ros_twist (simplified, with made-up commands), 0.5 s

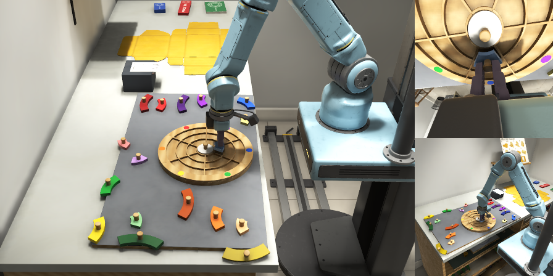R 446 141 68, 1 0 -100, 8 -100 0, 13. Base. Camera 462 1224 859, 2 -81 -58, -100 -2 0

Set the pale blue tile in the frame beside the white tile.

twist: {linear: {x: 0.000, y: -0.001, z: -0.028}, angular: {x: -0.01, y: 0.00, z: -0.01}}
gripper: {position: 0.000}
cmd_vel: {linear: {x: 0.000, y: 0.000}, angular: {z: 0.000}}
